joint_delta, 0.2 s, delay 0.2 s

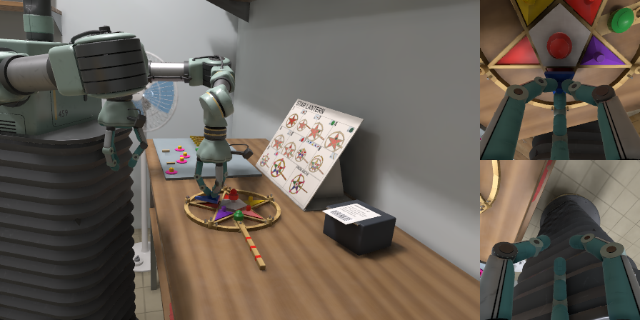R joints 98 19 -85 143 -114 107 62, 267 -61 149, 0 0 -100, -89 -46 0, 31, tips 0 -24 147, 20 12 146, -21 12 146. L joints 95 24 -105 105 -116 90 -1, 463 76 50, 0 0 -100, 57 -82 0, 7, tips 0 11 146, 12 -6 146, -9 -6 145. Torso joints 311. Base. Camera 698 -838 418, -17 94 -28, 98 19 6

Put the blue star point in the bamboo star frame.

Ri500500500m500500500 L491500496499493494504493t500492496i492508495m504502498 B500500500
